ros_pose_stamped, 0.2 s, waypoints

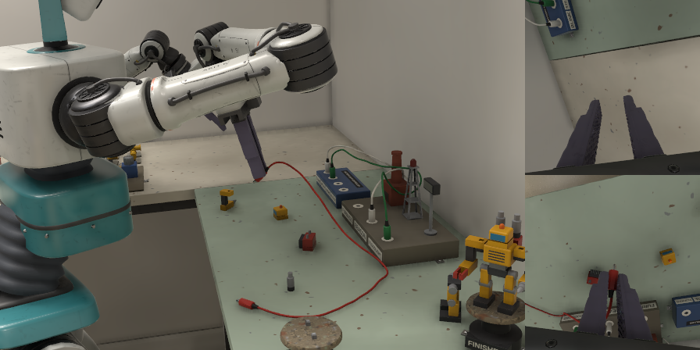R 374 -170 951, 21 -16 -97, 72 70 4, 12. L 549 209 955, 59 -22 -77, -66 41 -63, 31. Base. Camera -328 -1183 1348, 54 78 -31, 81 -59 -5
right_pose: {position: {x: 0.3741, y: -0.1699, z: 0.9507}, orientation: {x: 0.388, y: 0.912, z: -0.033, w: 0.128}}
right_gripper: {position: 0.0118}
left_pose: {position: {x: 0.5490, y: 0.2091, z: 0.9546}, orientation: {x: -0.475, y: 0.813, z: -0.260, w: 0.213}}
left_gripper: {position: 0.0307}
base: {forward: 0.0000, left: 0.0000, turn_left: 0.000}

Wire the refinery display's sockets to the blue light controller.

right_pose: {position: {x: 0.4189, y: -0.1703, z: 0.9448}, orientation: {x: 0.340, y: 0.916, z: -0.056, w: 0.207}}
right_gripper: {position: 0.0000}
left_pose: {position: {x: 0.5486, y: 0.2087, z: 0.9547}, orientation: {x: -0.474, y: 0.813, z: -0.261, w: 0.213}}
base: {forward: -0.0001, left: 0.0000, turn_left: 0.000}
